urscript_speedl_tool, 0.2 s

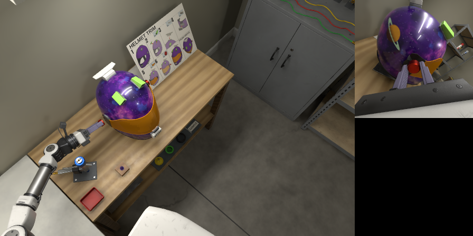R -292 1148 530, 74 9 67, 43 -82 -37, 31. Base. Camera 2083, 5 89 44, 100 -5 0

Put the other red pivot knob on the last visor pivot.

speedl(in_tool([0.003, 0.000, 0.030, -0.02, 0.04, 0.00]), a=5)
rq_move(255)
set_base([0.000, 0.000, 0.00])
